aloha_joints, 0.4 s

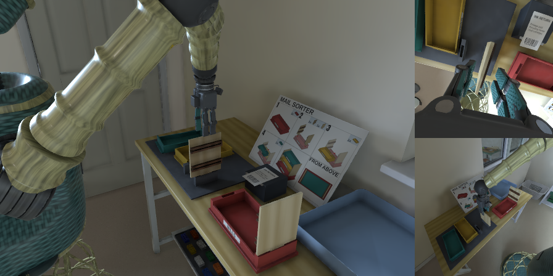R joints 138 15 48 109 -47 -58 62, 642 31 1048, 0 0 -100, 2 -100 0, 44. Torso joints 600. Camera 186 -883 1522, 40 80 -45, 89 -46 -1
[2.412, 0.269, 0.831, 1.908, -0.821, -1.018, 1.077, 0.40, 0.600]

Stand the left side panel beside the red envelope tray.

[2.403, 0.262, 0.821, 1.912, -0.828, -0.999, 1.081, 0.35, 0.600]
